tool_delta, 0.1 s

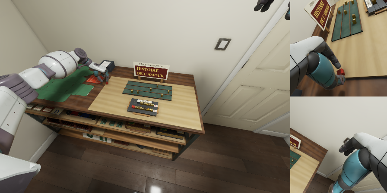R 395 43 406, 0 100 0, 20 0 98, 119, tips 21 -14 152, 30 130 154, 6 130 155. L -363 560 715, 0 100 -1, -98 0 -20, 10, tips 22 -36 153, 23 -80 155, 8 -54 93. Base. Head 12 47. Camera 626, 0 74 68, 100 0 0

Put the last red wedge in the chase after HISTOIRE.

R500500500 L495490507500500500501t500500500i500499500m500500500 B500500500
